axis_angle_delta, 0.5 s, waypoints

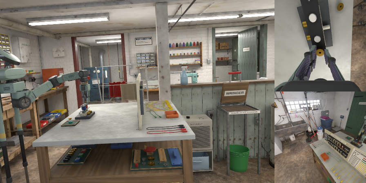R 761 89 999, 0 0 -100, -96 28 0, 23. Base. Camera 1144 -1887 1316, 5 99 -13, 100 -6 -6

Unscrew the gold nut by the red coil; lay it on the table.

position: 0.1 0.0 0.1; rotation: 0.00 0.00 1.00 55.6; gripper: 1.9
